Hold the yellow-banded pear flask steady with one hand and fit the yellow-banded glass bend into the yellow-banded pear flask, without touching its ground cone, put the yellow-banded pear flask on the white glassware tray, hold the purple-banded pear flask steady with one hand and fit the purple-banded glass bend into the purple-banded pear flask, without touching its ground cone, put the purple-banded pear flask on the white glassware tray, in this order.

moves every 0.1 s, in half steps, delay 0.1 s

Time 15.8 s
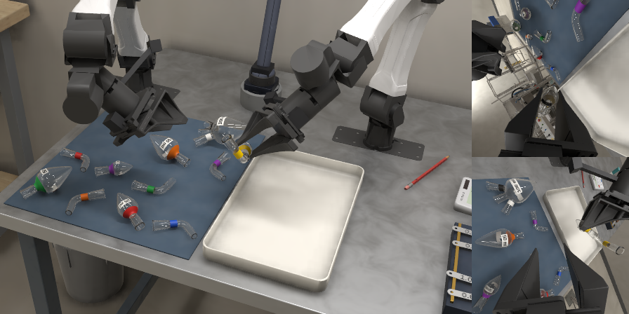C535 R479652490572570498566432469047 L509658474427556460567571479028

R446536517421422535500 L557528466498506446500
R445534514423420534500 L556524464498508446500
R442530513426420535500 L556522464499508448500
R441526511430418534500 L557522466501510447500
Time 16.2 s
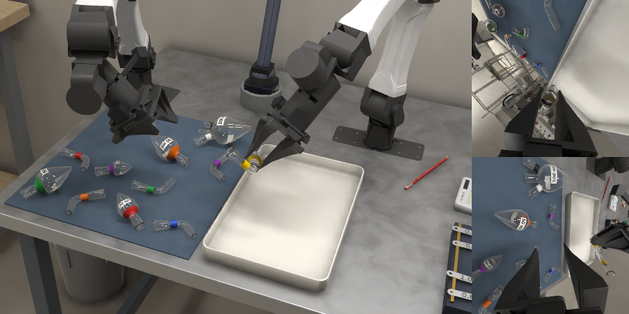C535 R473657493564577496577437509047 L514661469439569461579556476028

R442520506432418535500 L556522468501512449500
R441516500435416536500 L558524468503514448500
R443510495435414536500 L557522466504514450500
R443506490437414537500 L557522466506516449500
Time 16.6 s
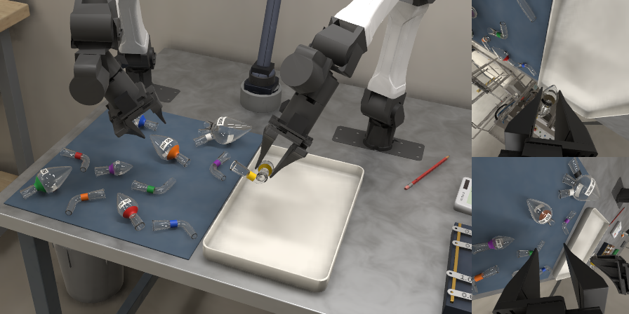C535 R467660494556583494574453547047 L520663465452579463587541473028

R443502486437412537500 L558522468506518449500
R443498484438412538500 L558520468508518450500
R444498481441410539500 L559520469509520452500
R445500479444410540500 L559518471511520451500
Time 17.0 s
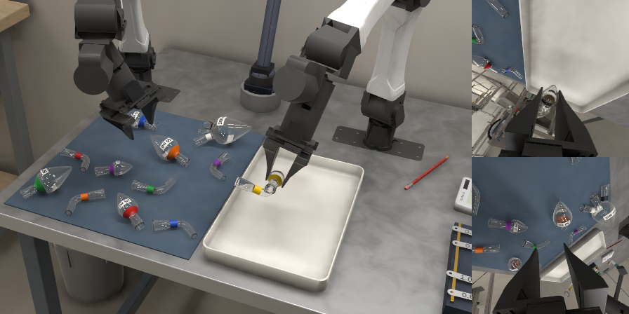C535 R460660494546588491555479581047 L525666460467589469592523467028

R447504475445408540500 L558516472512522453500
R451508474448408541500 L556514473515522454500
R456512474451408542500 L556514473515524456500
R461512476454408540500 L551514473517522460500
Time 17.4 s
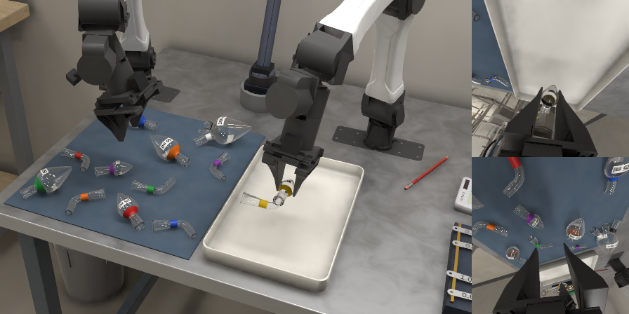C535 R454662492537592489525502597047 L530668456480595475591509460028

R466512478458410538500 L547514473515520465500
R469510483464422533500 L540512471513516470500
R471508489471436528500 L531510471509512476500
R478504490478452521500 L523506477
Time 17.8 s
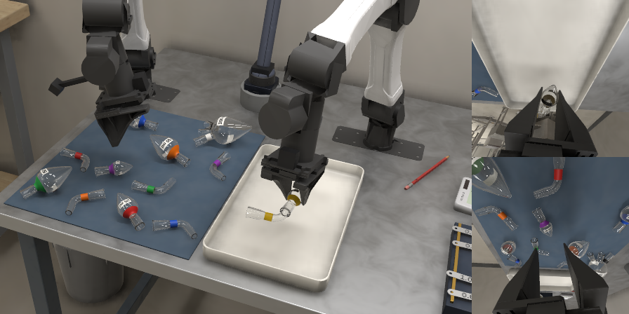C535 R450664492529595487494515599047 L534669453489598481589501454028

L516502482
hold
hold
L503534488500502496500
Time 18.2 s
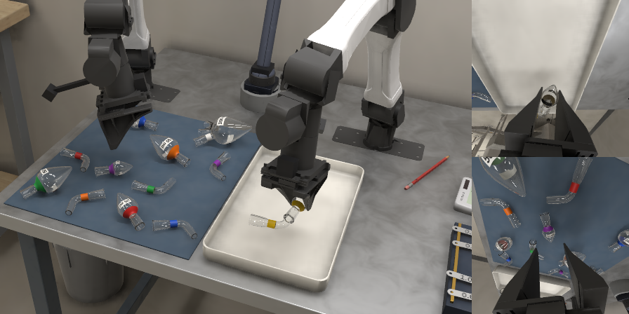C535 R449666491526596486478520596047 L535670451493598483588498452028

L498566486499502498500
R495494498 L497586488
L499598492501502497500
L503592497
